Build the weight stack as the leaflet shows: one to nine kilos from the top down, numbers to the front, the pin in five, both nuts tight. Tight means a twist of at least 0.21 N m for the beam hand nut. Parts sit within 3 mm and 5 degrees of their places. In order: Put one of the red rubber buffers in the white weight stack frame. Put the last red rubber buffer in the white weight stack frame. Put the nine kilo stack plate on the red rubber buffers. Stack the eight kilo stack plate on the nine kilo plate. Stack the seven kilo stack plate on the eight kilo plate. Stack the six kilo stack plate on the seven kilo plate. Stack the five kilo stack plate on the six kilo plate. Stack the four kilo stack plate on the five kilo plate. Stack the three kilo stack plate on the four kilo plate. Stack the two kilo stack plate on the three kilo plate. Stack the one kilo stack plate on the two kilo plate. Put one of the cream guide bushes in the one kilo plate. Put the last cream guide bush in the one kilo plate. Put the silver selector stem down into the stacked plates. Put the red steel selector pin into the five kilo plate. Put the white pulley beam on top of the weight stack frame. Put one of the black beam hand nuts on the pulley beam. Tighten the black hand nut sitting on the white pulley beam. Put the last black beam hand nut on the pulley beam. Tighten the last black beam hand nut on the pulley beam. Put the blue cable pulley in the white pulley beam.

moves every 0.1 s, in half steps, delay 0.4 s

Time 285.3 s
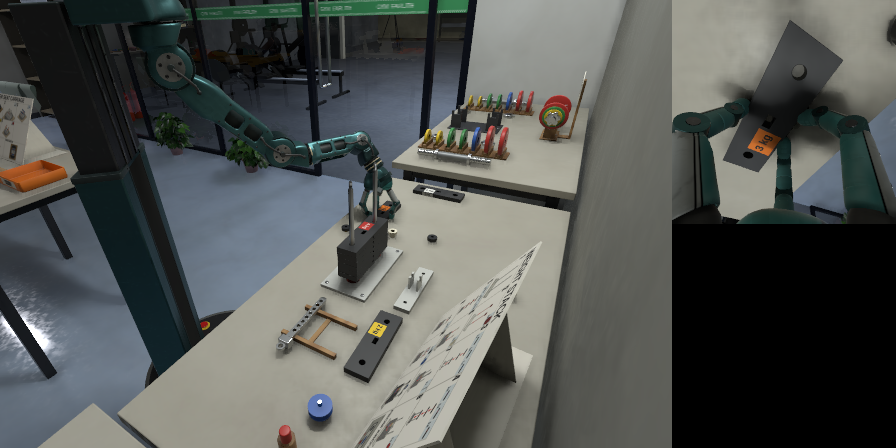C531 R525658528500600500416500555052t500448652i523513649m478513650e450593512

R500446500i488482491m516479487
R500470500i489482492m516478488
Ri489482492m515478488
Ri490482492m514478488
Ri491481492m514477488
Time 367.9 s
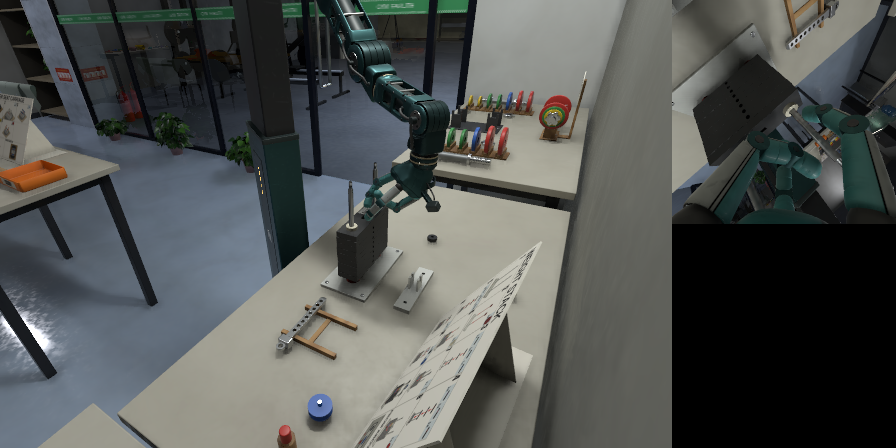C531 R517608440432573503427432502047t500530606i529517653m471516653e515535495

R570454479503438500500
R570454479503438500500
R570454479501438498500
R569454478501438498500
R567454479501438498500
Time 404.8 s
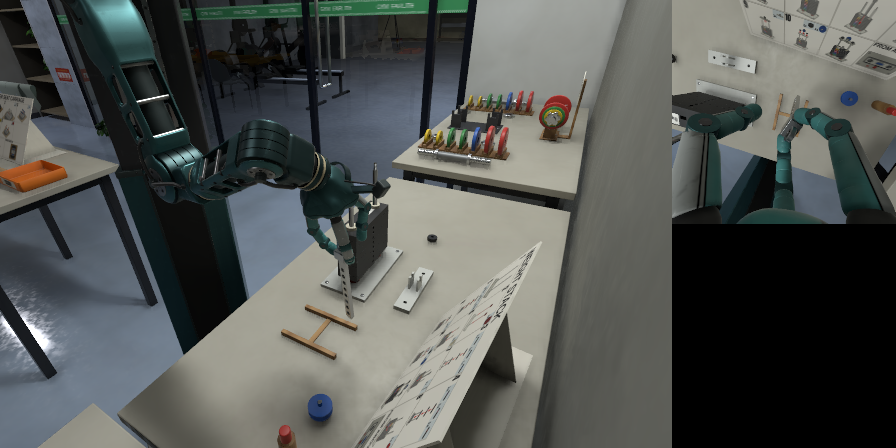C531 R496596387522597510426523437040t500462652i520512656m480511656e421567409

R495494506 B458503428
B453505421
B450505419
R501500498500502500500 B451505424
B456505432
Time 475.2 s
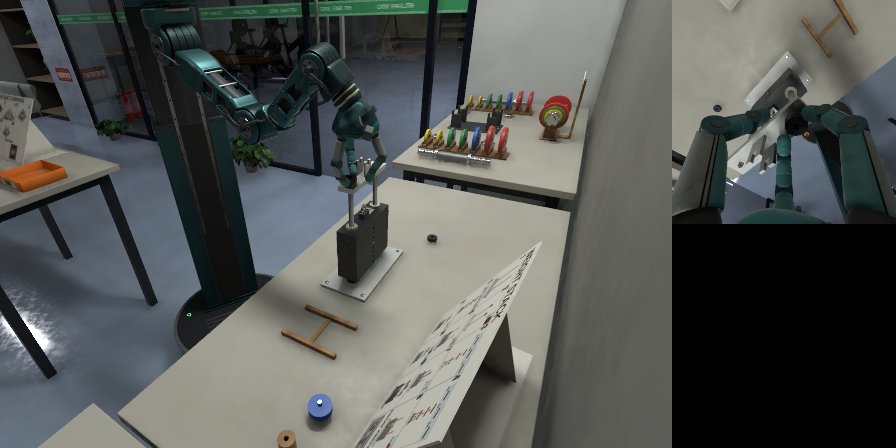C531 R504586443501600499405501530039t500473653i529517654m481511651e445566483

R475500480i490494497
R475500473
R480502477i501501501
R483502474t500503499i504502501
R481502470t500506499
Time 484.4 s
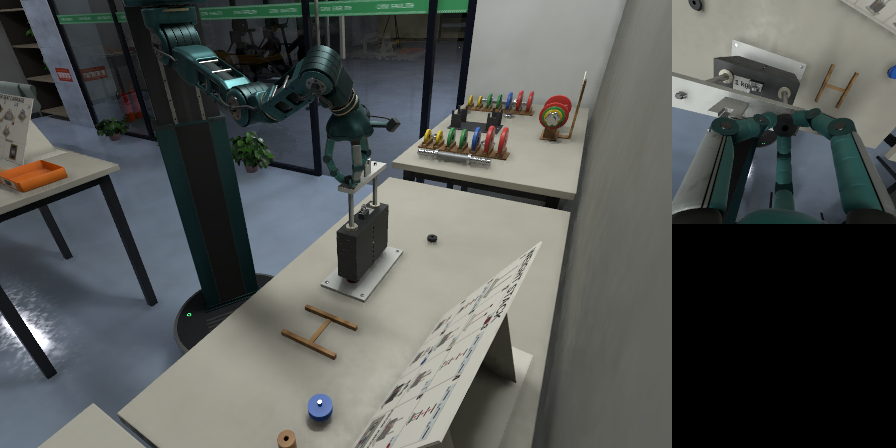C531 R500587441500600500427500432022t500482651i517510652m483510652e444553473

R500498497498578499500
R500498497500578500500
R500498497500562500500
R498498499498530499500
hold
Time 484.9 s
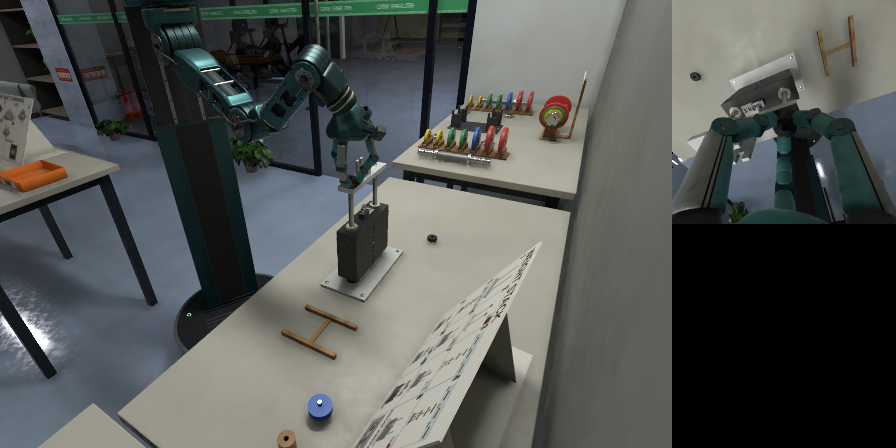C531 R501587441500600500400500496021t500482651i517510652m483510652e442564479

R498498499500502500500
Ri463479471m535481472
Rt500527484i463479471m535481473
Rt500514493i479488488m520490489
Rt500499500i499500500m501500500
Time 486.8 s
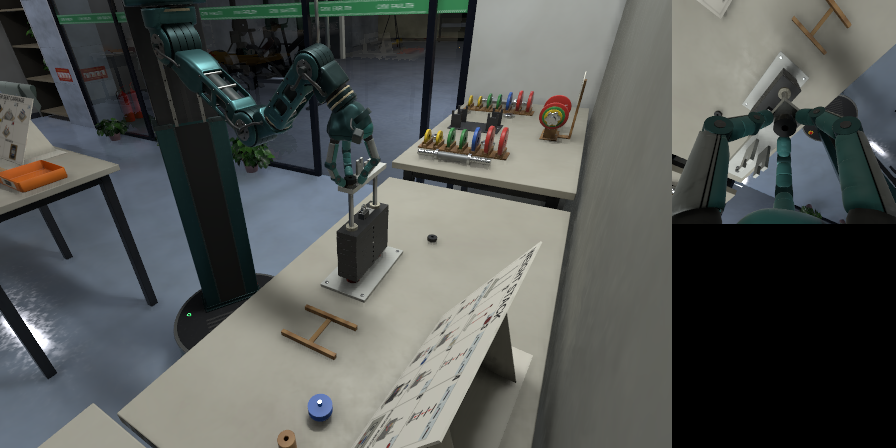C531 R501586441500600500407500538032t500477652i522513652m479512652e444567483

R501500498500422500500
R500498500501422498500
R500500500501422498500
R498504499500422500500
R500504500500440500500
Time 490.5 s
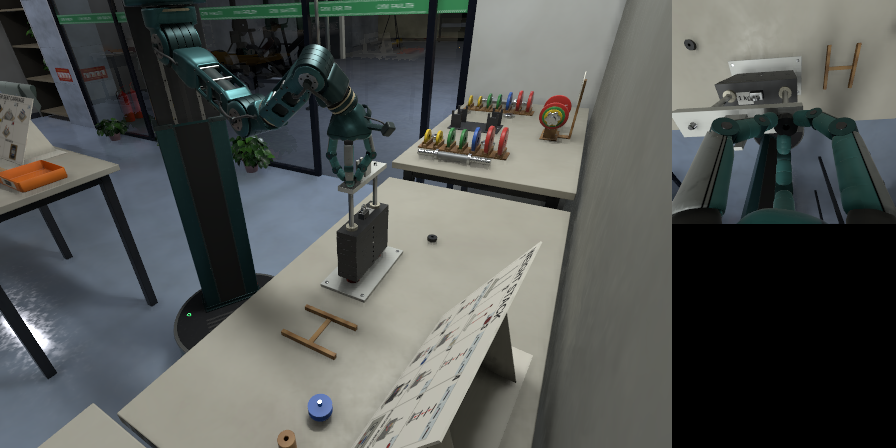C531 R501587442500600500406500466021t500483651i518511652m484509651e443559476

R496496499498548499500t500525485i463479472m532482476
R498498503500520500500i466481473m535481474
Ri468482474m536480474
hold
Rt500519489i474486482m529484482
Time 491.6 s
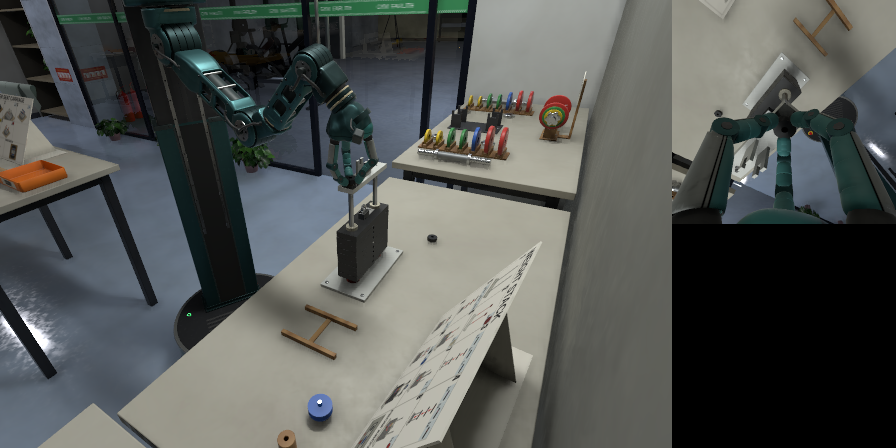C531 R501586440501600500407501537023t500483651i516509652m479512652e443567482

Rm499501500
Rt500499500m501500500
hold
hold
hold
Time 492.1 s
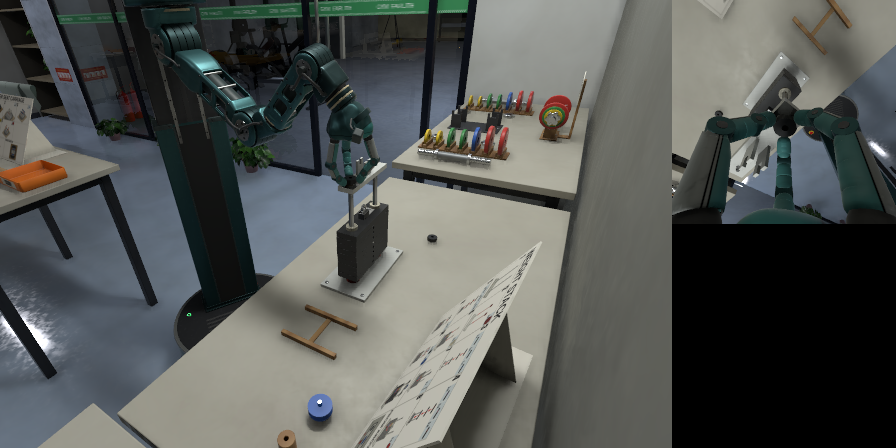C531 R501586441501600500407501538030t500479650i520512652m477513651e443567482

hold
Ri499499499
R500502500
hold
R500500500i499499500
hold
R500494500t500497501i502501501m499501501
R500472500t500496501i503502501
R500444500t500495501i504502501
R500428500
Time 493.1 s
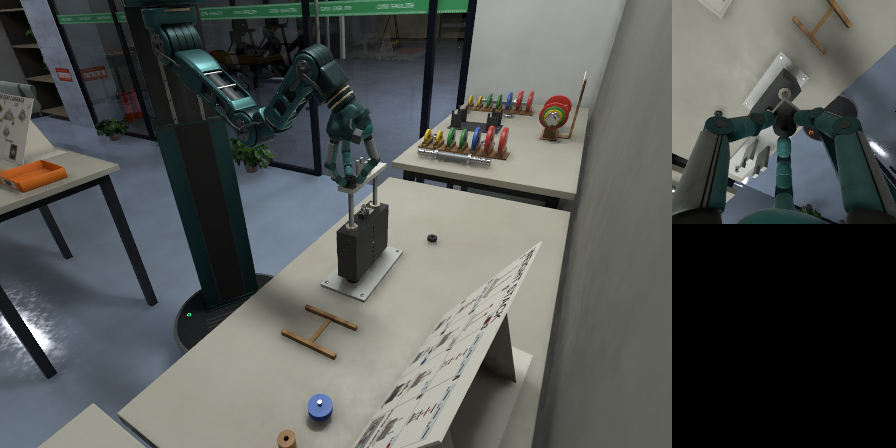C531 R501587441500600500407500538030t500479650i520511651m478513652e443568483

R500424500t500498501m499500500
R500436500t500499501
R499452502
R499474502
hold
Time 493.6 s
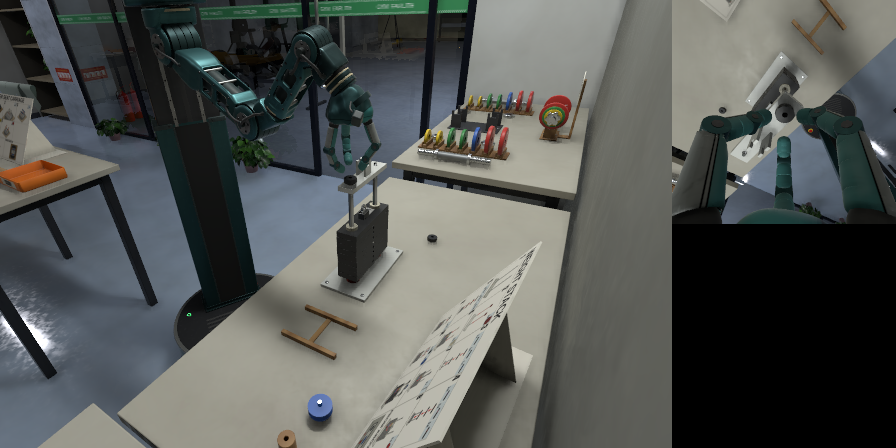C531 R501576441501600500407501538036t500474652i523513652m477513652e446562480

hold
hold
B501500502
B504500509
B507500519
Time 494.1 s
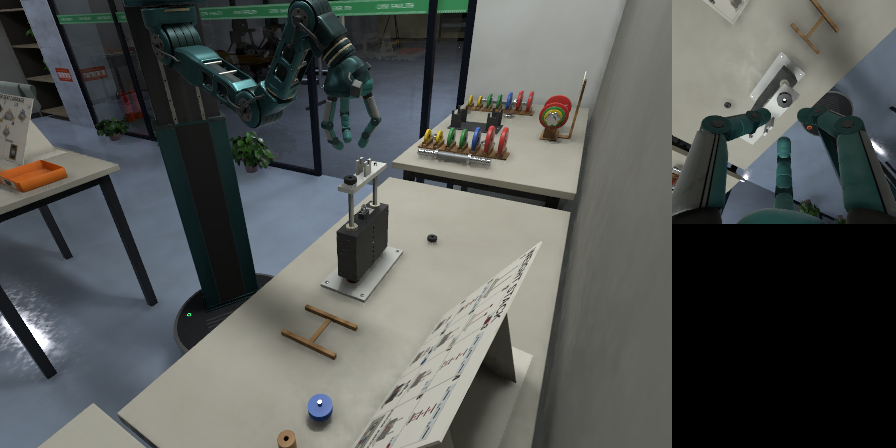C531 R501566441501600500407500538038t500473653i523514652m476514653e448554478

B511500530
R506502499 B515501539
B519501548
B522501555
R502500501 B525501562
B527502569
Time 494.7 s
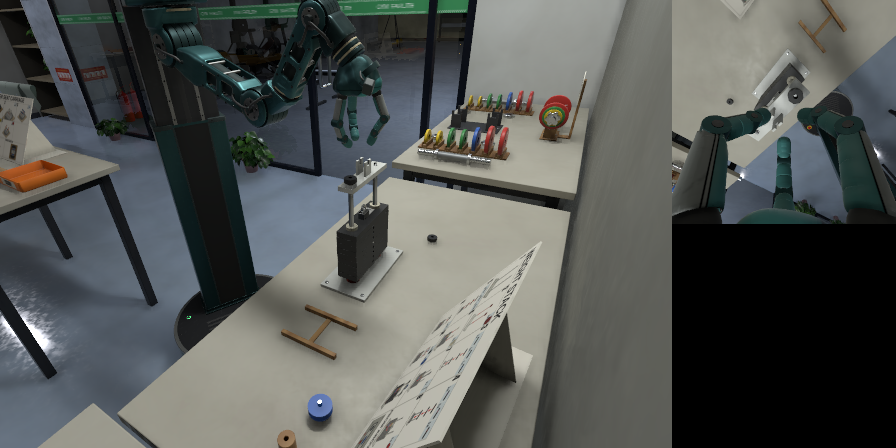C531 R507565445501600500406501533038t500473653i523514652m476514653e453554479

B529502574
B530502576
B531502578
B532502580
B532502579
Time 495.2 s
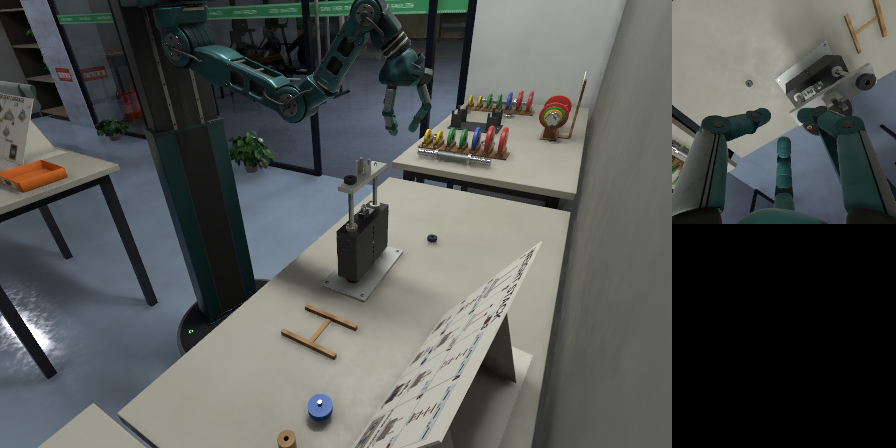C531 R534565465501600500401501512038t500473653i523514652m476514653e473554487

B531502578
B529502576
B528502571
B526502565
B523502559
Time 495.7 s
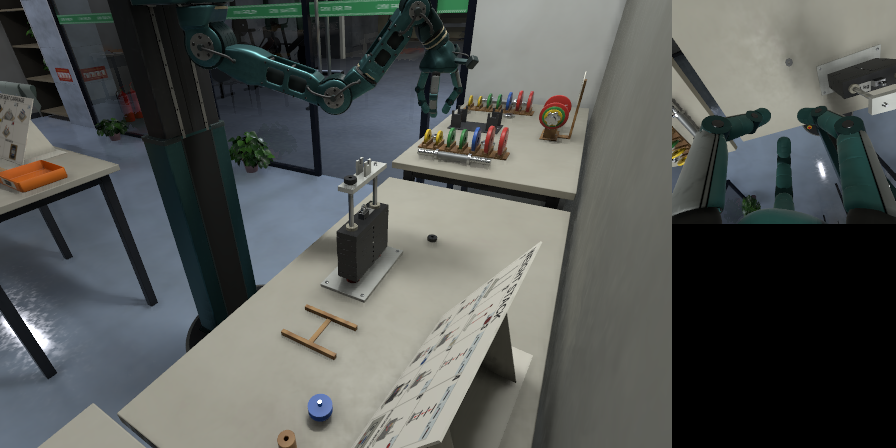C531 R561566500500600500402500482038t500473653i523514652m476514653e497554504

B520502551
B518501542
R498498499 B514501533
B510501525
R497498498500500500500 B506501516
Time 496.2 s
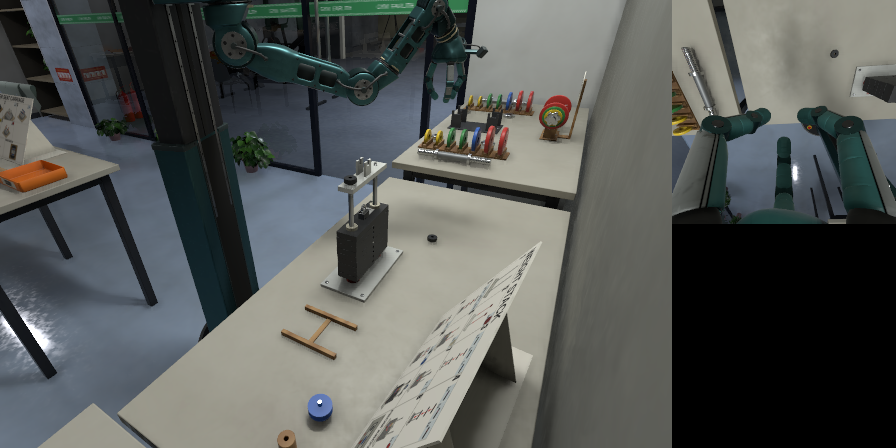C531 R575566538500600500410500457038t500473653i523514652m476514653e513554524

R498498496
hold
hold
hold
hold
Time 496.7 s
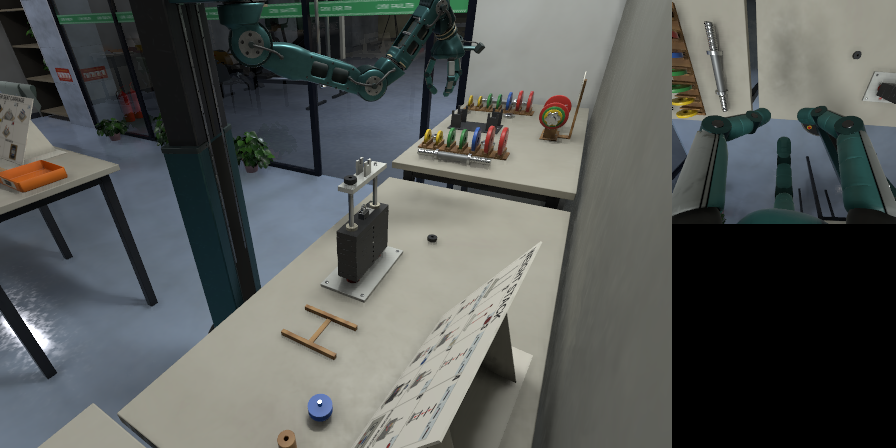C531 R579566555500600500416500446038t500473653i523514652m476514653e518554534

R502504497 B500500500
R503526477500502500500
R504552452497506500500
R499572433497510500500
R490584426497512500500
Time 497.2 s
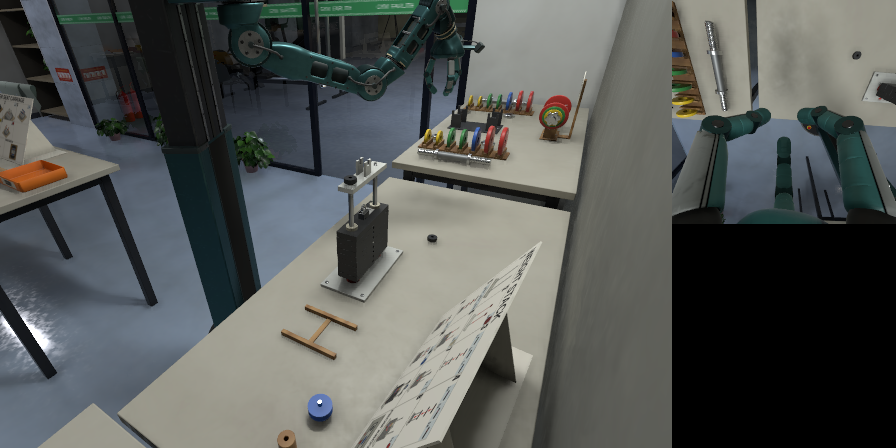C531 R579566555500600500416500446038t500473653i523514652m476514653e518554534

R483588421496512499500
R479586420494512501500
R476586420494512501500
R478586421496512499500
R477588423494514498500
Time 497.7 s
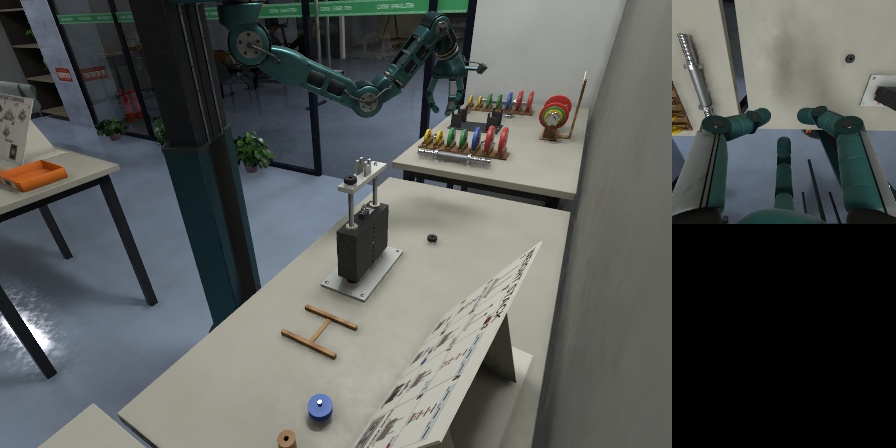C531 R579580541500600499412499452038t500473653i523514652m476514653e514566526

R475590425493514499500
R474588423493514499500
R474586423494512498500
R476584420500510497500
R477580416506508499500
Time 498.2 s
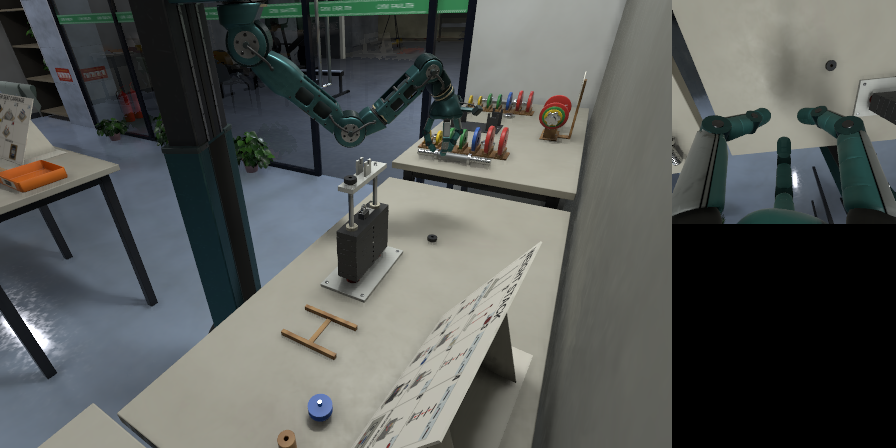C531 R573604520500600494407498463038t500473653i523514652m476514653e501583515

R481576417510508500500
R484570426512506501500
R488560450510504500500
R493548474506504499500
R497526490501502498500
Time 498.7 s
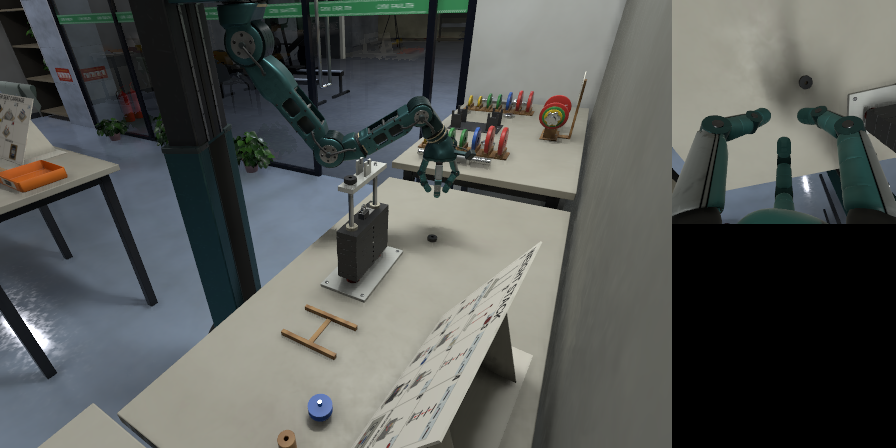C531 R566628498500600493404498473038t500473653i523514652m476514653e488594507

hold
R500500500
hold
R500504500
R498526496
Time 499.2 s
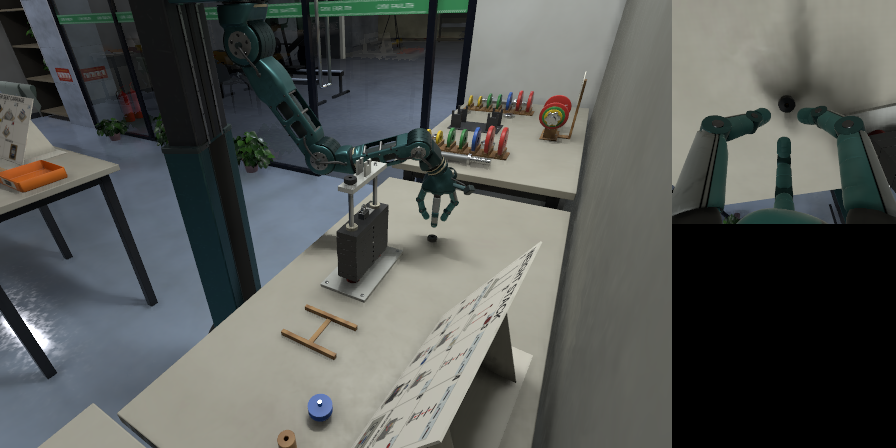C531 R563642486499600500403500477038t500473653i524514652m476514653e484596501

R495550493
R495556493
R498552496
R500540500
R500530500
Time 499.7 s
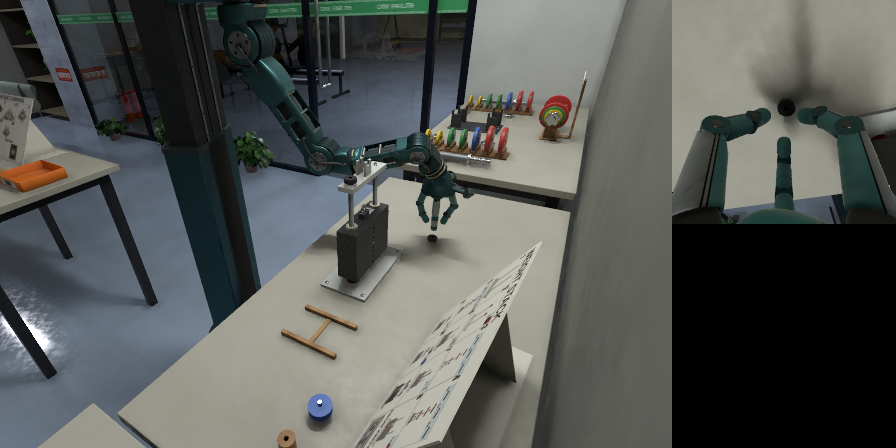C531 R563646485500600500403500477038t500473653i524514652m476514653e483596501

R500516500
hold
hold
Rt500503500i498499500m503499500
Rt500505500i496498500m504497500
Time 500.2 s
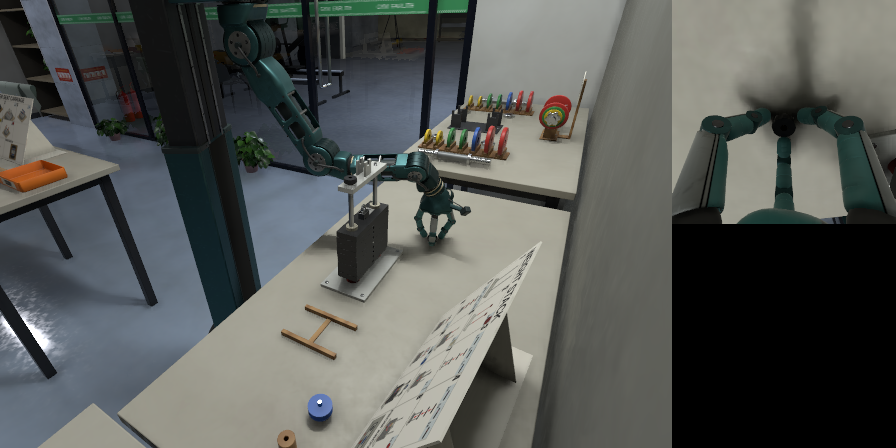C531 R562658485499600500403499477038t500473653i524514652m476514653e483597501

Rt500505500
Rt500505500i496498500m505497500
Rt500505500i496498500m505497500
Rt500505500i496498500m505497500
Rt500505498i494496498m507496497
R500502500t500517491i480488488m521488487
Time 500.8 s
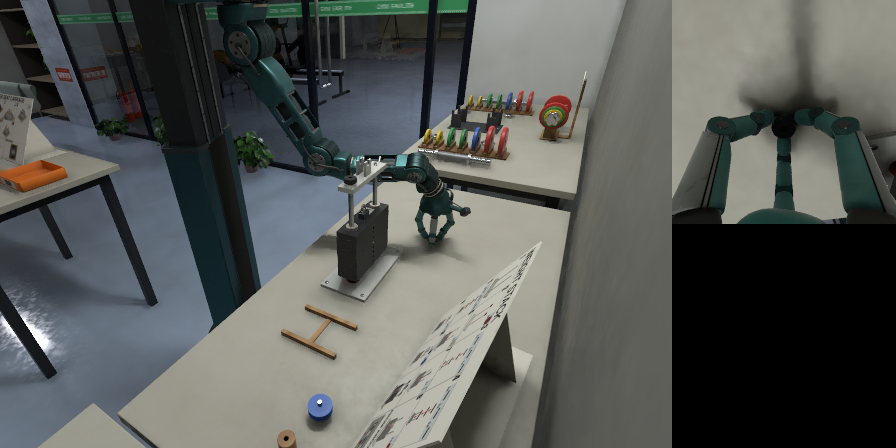C531 R562658485500600500403500477029t500478653i520512652m480512653e482597501

Rt500527483i468482476m533481475
Rt500530481i465480472m535480471
R500496500t500527484i469482477m532481476
R500482500t500522488i476486484m525485483
R500464500i476486485m525486484
R500450500
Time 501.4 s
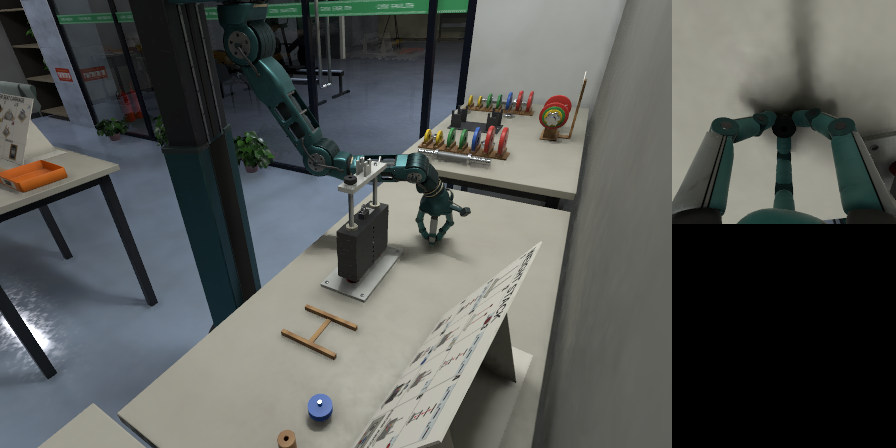C531 R562658485500600500403500477022t500481652i517510652m483510652e482597501

R500444500t500522488i476486485
R500448500
R500460500
R500478500
hold
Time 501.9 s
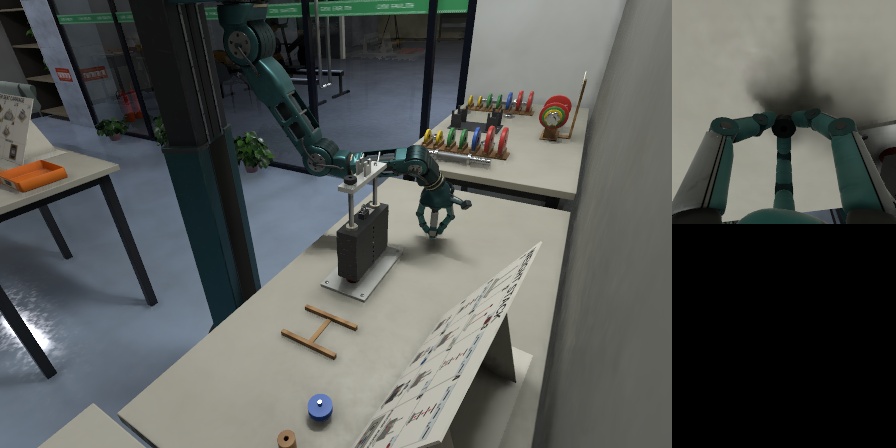C531 R562651485500600500403500477022t500481652i517510651m484510652e482597501

hold
hold
R518470516496490499500
R532436533492478497500
R537410544491470495500t500523487i475484483m526484482
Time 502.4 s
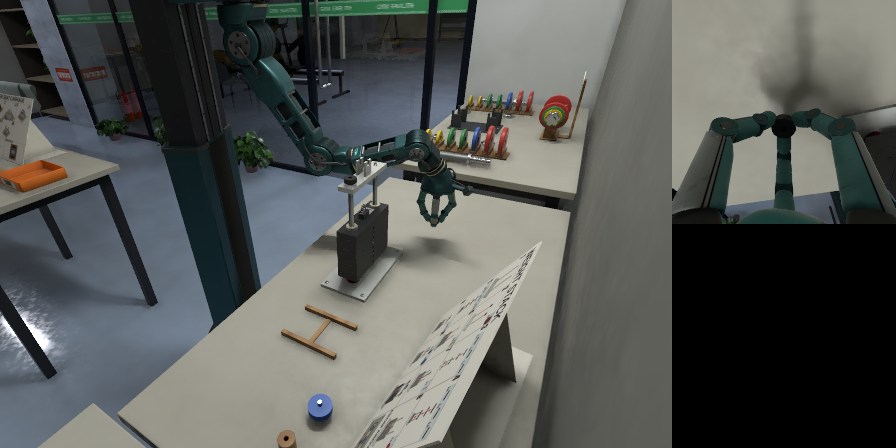C531 R562642485500600500403500477022t500481652i517510651m484510652e483596501

R534396547494466495500t500522488i477485485m524485484
R538386530501460498500i477485485m524485484
R543384506510454503500t500525486i474483482m527483481
R546382493512450507500t500528483i471482478m530481477
R543380491509450507500t500530481i468480475m533479474
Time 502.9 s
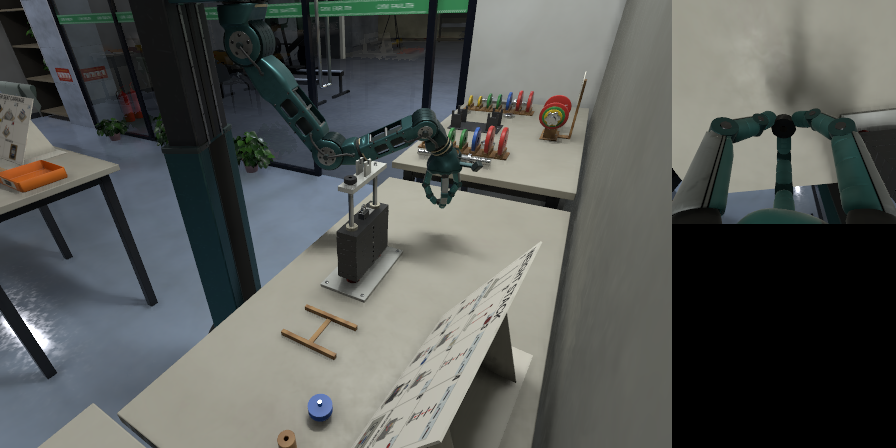C531 R569627492503600495408501460022t500481652i517510651m484509652e489593502

R541378497505450504500i468480475m533480474
R540380501502450501500i468480475m533479474
R535382504500454500500i468480475m533479474
R526392505500458500500i468480475m533479474
R515414504501468498500i468480475m533479474
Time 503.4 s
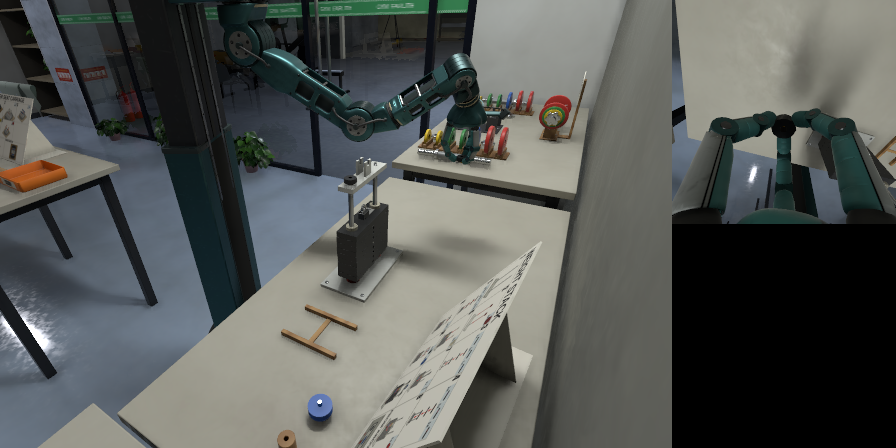C531 R580595494501600502434502425022t500481652i517510651m484509652e509571496

R505438504502478497500i468480475m533479474
R500468503501488498500t500527483i471481478m530481477
Rt500522488i477485485m524484484
Ri478485485m523484484
Ri477485485m523484484
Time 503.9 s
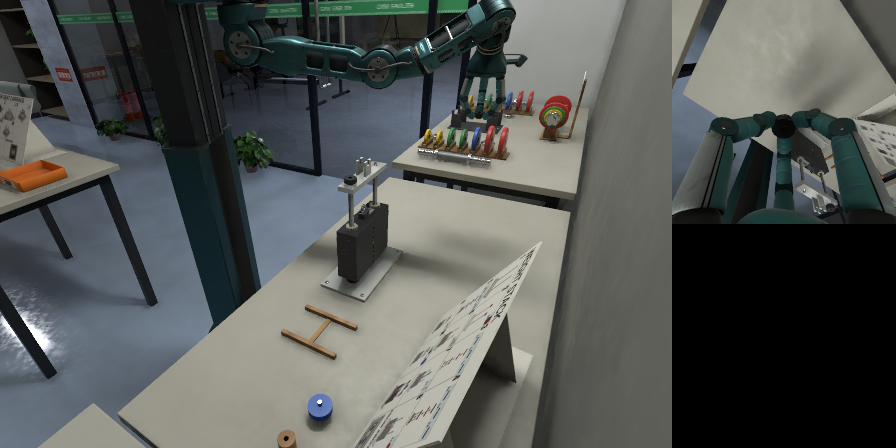C531 R587567495500600503467503406022t500481652i517510651m484509652e522538492

R500500500i477485485m524484484 B499500501
Ri477485485m523484484 B493500509
Ri477484485m523484484 B482500524
R495496503i478484485m523484484 B470499541
R491494508i478484485m523484484 B459498555
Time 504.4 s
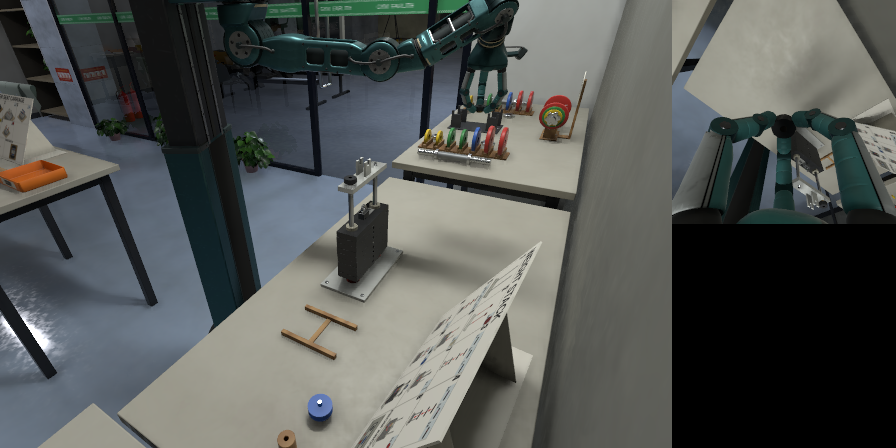C531 R587565495501600503470503405022t500481652i517510651m483510652e523534492

Ri478484485m523484484 B452497564
Ri478484485m523484484 B448497567
R498498499i478484485m523484484 B449497566
Ri478484485m523483484 B452497562
Ri478484485m523483484 B459498554
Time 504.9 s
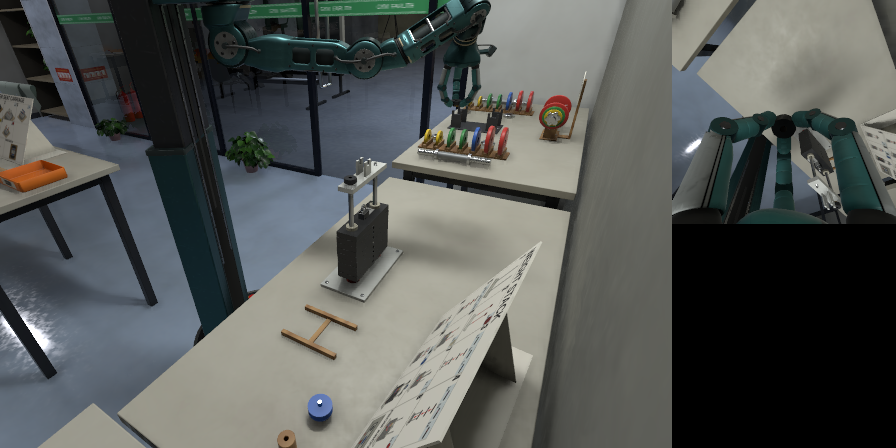C531 R574565519500600503483503401022t500481652i517510651m483510652e513534505

Ri478484485m523483484 B469498540
R504502498i478484485m523483484 B481499524
R508504496i478484485m523483484 B493499506
Ri478484485m523483484 B497499489
Ri478484485m523483484 B495500476
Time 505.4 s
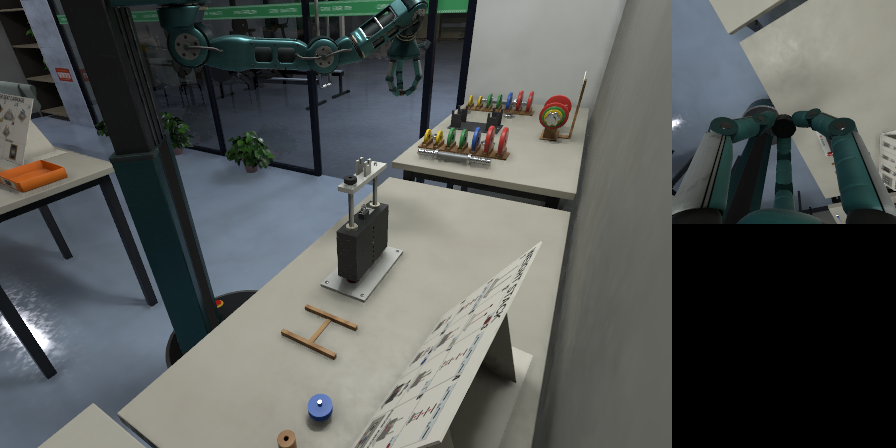C531 R543564555500600503506503400022t500481652i517510651m483510652e487534528

R501500496i478484485m523483484 B490500462
R492494494i478484485m523483484 B486500450
Ri478484485m523483484 B483500440
R497498498i478484485m523483484 B481501431
R502502497i478484485m523483484 B480501426
